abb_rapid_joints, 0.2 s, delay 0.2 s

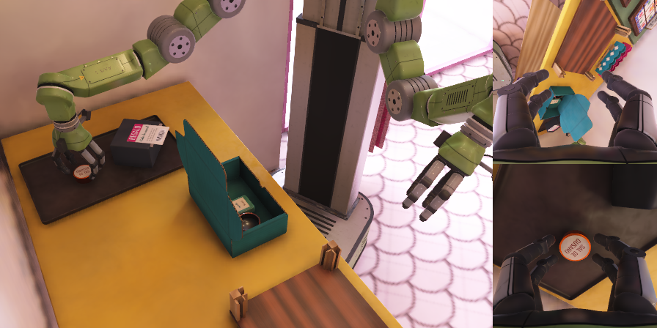R joints 23 38 12 41 145 110 14, 594 -420 36, -1 0 -100, -30 95 0, 58, tips 19 -37 147, 18 37 147, -18 36 147, -18 -37 147. L joints 49 -7 48 94 115 -163 -130, 449 396 252, 52 -29 -81, 85 8 52, 80, tips 18 48 147, 18 -47 147, -18 -47 147, -18 47 147. Torso joints 695. Base. Camera 1124 437 922, -61 -39 -69, -53 85 0
T_ROB_R: MoveAbsJ [23.4,37.7,11.6,40.6,144.6,109.6,13.9], vmax, fine, tool0;
T_ROB_R: g_MoveTo 57.8;
T_ROB_R: Set_thumb [18.5,-37.2,146.7];
T_ROB_R: Set_index [18.4,36.6,146.7];
T_ROB_R: Set_middle [-18.4,36.4,146.8];
T_ROB_R: Set_ring [-18.4,-36.7,146.7];
T_ROB_L: MoveAbsJ [48.9,-7.5,47.8,93.5,114.7,-163.3,-130.3], vmax, fine, tool0;
T_ROB_L: g_MoveTo 79.5;
T_ROB_L: Set_thumb [18.4,48.2,147.1];
T_ROB_L: Set_index [18.4,-47.4,146.6];
T_ROB_L: Set_middle [-18.4,-47.4,146.6];
T_ROB_L: Set_ring [-18.4,47.4,146.6];
Set_torso [695.0];
Set_base [0.0,0.0,0.0];

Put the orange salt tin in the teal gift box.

T_ROB_R: MoveAbsJ [23.4,38.7,9.3,39.4,146.6,105.6,15.8], vmax, fine, tool0;
T_ROB_R: Set_thumb [18.5,-37.4,146.7];
T_ROB_R: Set_index [18.4,36.7,146.8];
T_ROB_R: Set_middle [-18.4,36.7,146.8];
T_ROB_R: Set_ring [-18.4,-36.9,146.6];
T_ROB_L: g_MoveTo 79.7;
T_ROB_L: Set_thumb [18.4,48.6,147.0];
T_ROB_L: Set_index [18.4,-47.5,146.7];
T_ROB_L: Set_middle [-18.4,-47.5,146.7];
T_ROB_L: Set_ring [-18.4,47.5,146.7];
